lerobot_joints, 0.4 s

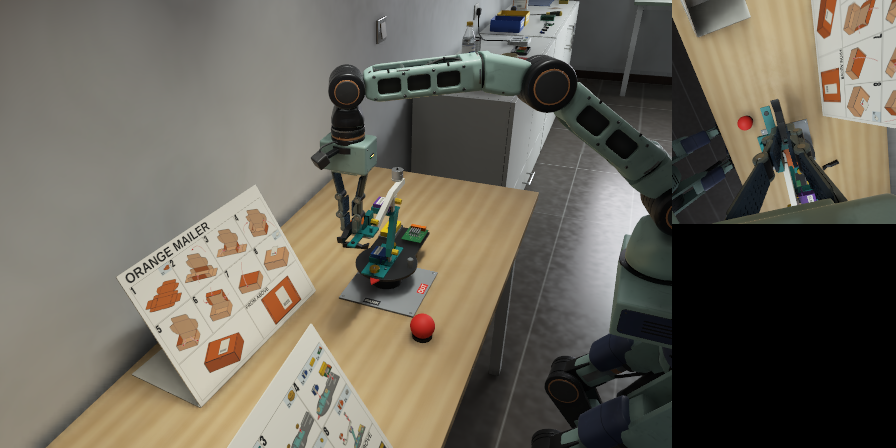R joints -17 45 11 50 -8 85 -65, 612 237 273, 1 0 -100, 100 1 1, 11. Torso joints 287. Base. Camera 164 1162 865, 40 -77 -50, -90 -44 -4
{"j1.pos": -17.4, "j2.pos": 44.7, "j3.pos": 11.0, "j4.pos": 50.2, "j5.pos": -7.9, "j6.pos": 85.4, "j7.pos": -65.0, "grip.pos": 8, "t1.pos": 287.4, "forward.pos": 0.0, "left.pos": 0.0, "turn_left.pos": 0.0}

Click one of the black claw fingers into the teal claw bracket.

{"j1.pos": -17.3, "j2.pos": 45.1, "j3.pos": 11.0, "j4.pos": 51.4, "j5.pos": -7.9, "j6.pos": 84.1, "j7.pos": -64.9, "grip.pos": 0, "t1.pos": 286.8, "forward.pos": 0.2, "left.pos": -0.1, "turn_left.pos": 0.0}
